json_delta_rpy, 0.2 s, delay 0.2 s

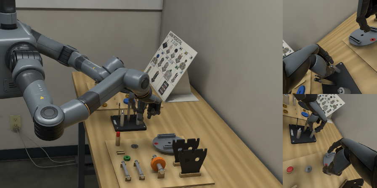R 499 -354 993, -1 0 -100, 89 47 -1, 32, tips 17 13 123, 26 79 125, 6 44 75, -13 40 67. L 550 -181 953, 3 -4 -100, -98 22 -4, 12, tips 16 -31 123, 24 -58 126, 6 -60 124, -14 -43 57. Base. Camera -206 -1660 1723, 42 82 -39, 90 -43 6

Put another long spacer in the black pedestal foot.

{"left": {"position": {"x": 1.3, "y": 24.9, "z": 19.7}, "rotation": {"roll": 0.2, "pitch": 0.1, "yaw": -2.1}, "grip": 0.37, "thumb": {"thumb_x": 1.0, "thumb_y": -0.7, "thumb_z": 0.0}, "middle": {"middle_x": 0.0, "middle_y": -1.1, "middle_z": -0.1}, "ring": {"ring_x": 0.1, "ring_y": 0.9, "ring_z": 2.8}}}
